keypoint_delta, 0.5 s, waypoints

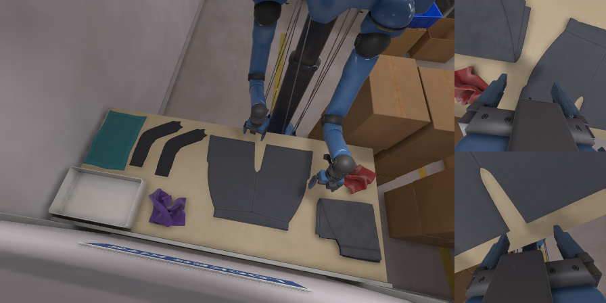R 154 1064 592, 0 100 0, -90 0 43, 94. L 449 993 270, -1 99 -14, -99 0 13, 94. Base. Camera 1186, 0 91 42, 100 0 0

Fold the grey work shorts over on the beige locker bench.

R501500500500500499500500499 L502501499499499498499501499 B501516498
